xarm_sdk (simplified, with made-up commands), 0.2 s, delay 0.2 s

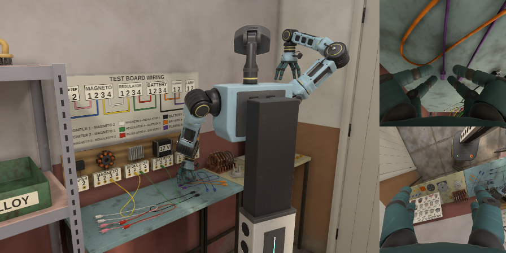R 266 -394 624, 0 0 -100, 0 100 0, 112, tips 19 -66 131, 19 66 131, -19 66 131, -19 -66 131. L 462 157 18, -11 33 -94, -95 -30 0, 29, tips 19 23 109, 19 -23 109, -19 -19 131, -19 18 131. Base. Camera -946 686 692, 90 -37 -22, -38 -93 -1
right.set_servo_cartesian([266.1, -394.3, 624.0, 179.9, -0.1, -180.0])
right.set_gripper_position(850)
right.move_thumb(18.6, -65.8, 131.2)
right.move_index(18.6, 65.7, 131.2)
right.move_middle(-18.6, 65.7, 131.2)
right.move_ring(-18.6, -65.7, 131.2)
left.set_servo_cartesian([462.4, 157.5, 18.5, 179.8, 20.4, -72.7])
left.set_gripper_position(223)
left.move_thumb(18.6, 22.7, 109.1)
left.move_index(18.6, -22.8, 109.1)
left.move_middle(-18.6, -18.7, 131.4)
left.move_ring(-18.6, 17.7, 131.4)
base.move(0.0, 0.0, 0.0)

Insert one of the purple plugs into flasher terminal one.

right.set_servo_cartesian([266.3, -394.5, 623.9, 179.9, -0.1, -180.0])
left.set_servo_cartesian([462.8, 157.9, 9.8, 179.9, 20.2, -72.7])
left.set_gripper_position(228)
left.move_thumb(18.6, 23.2, 109.1)
left.move_index(18.6, -23.7, 108.9)
left.move_middle(-18.6, -19.1, 131.9)
left.move_ring(-18.6, 17.3, 132.1)
